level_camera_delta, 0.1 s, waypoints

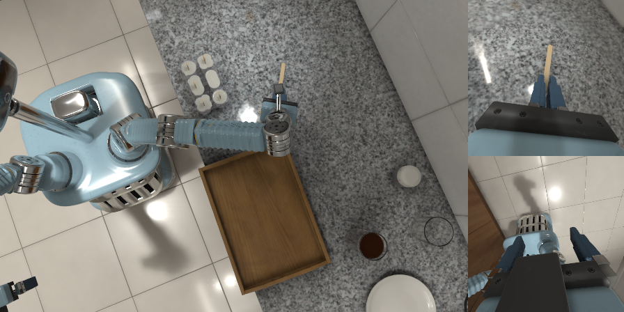R -607 1069 -263, 0 100 0, -93 0 -38, 94. L 138 1060 295, 12 71 69, 99 0 -17, 10. Camera 2004, 0 99 11, 100 0 0

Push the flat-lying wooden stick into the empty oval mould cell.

R499500501500500500500 L500500500500501500490
